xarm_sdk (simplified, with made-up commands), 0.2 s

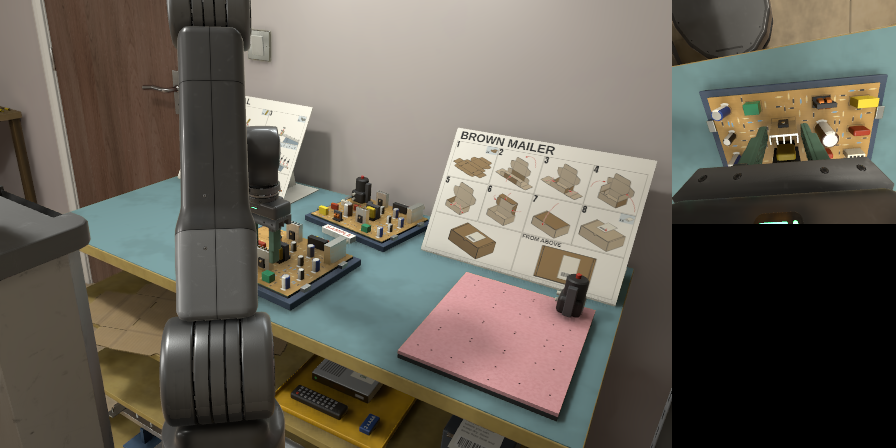R 473 285 60, 0 0 -100, 7 100 0, 47. Base. Camera -286 -362 568, 77 49 -41, 54 -84 3
arm.set_servo_cartesian([473.0, 285.0, 60.0, -179.9, 0.0, 175.9])
arm.set_gripper_position(360)
base.move(0.0, 0.0, 0.0)

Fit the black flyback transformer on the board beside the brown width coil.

arm.set_servo_cartesian([472.9, 285.0, 70.1, -179.9, 0.0, 175.9])
base.move(0.0, 0.1, 0.0)
